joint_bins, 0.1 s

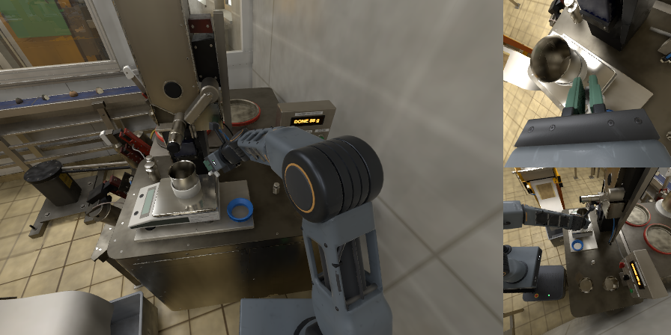R joints -24 25 99 61 32 -73, 547 308 216, 32 65 -69, 80 -57 -16, 11. Torso joints 519. Base. Camera 22 167 701, 72 0 -69, 0 -100 0

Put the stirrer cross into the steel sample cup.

124 122 136 159 127 95 0 128 128 128 128
